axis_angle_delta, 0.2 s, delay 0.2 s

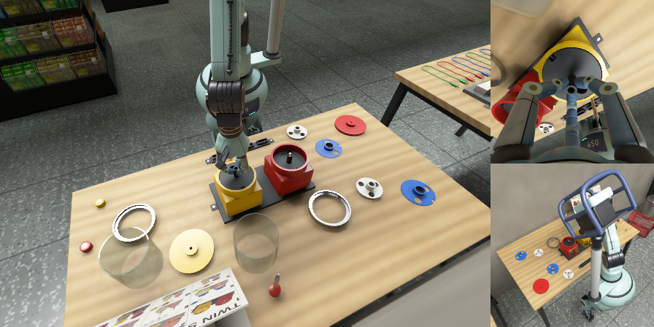R 439 -185 161, 3 0 -100, -94 -35 -3, 12, tips 0 -15 146, 12 6 146, -13 6 145. Base. Camera 877 -322 718, -61 24 -76, 39 92 -3

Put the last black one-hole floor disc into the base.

position: 0.0 0.0 -1.7; rotation: -0.63 -0.77 0.00 0.7; gripper: 0.0; thumb: 0.0 1.2 -0.5; index: -0.9 -0.9 -0.6; middle: 1.0 -0.8 -0.6
base: 0.0 0.0 0.0
